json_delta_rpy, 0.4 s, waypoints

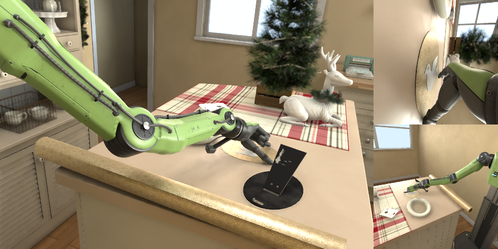R 603 -599 8, 18 -80 -57, 98 22 1, 73, tips 14 -12 123, 15 107 123, 6 44 74, -10 40 66. Camera -284 -699 443, 85 36 -39, 41 -91 5

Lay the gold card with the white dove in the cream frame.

{"arm": {"position": {"x": -36.1, "y": 30.6, "z": -3.3}, "rotation": {"roll": 2.3, "pitch": 1.0, "yaw": 0.1}, "grip": 0.75, "thumb": {"thumb_x": 7.2, "thumb_y": -0.4, "thumb_z": 0.0}, "index": {"index_x": 2.1, "index_y": -1.1, "index_z": 0.9}, "middle": {"middle_x": 0.0, "middle_y": 0.0, "middle_z": 0.1}, "ring": {"ring_x": 0.0, "ring_y": 0.2, "ring_z": -0.4}}}
